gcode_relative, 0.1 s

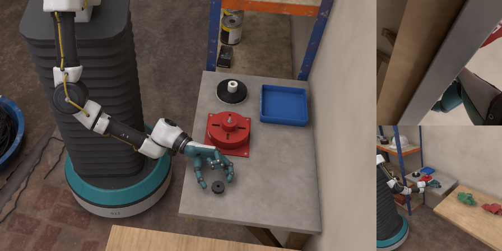R 433 -585 886, 27 -94 -19, 96 28 -1, 63, tips 15 8 124, 24 87 125, 6 86 125, -10 40 66, -21 39 59. Base. Camera 319 -1198 1884, 3 64 -77, 100 -3 1

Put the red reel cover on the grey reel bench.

G91 G1 X0.5 Y2.2 Z13.3 A1.2 B0.7 C0.4 S62.5
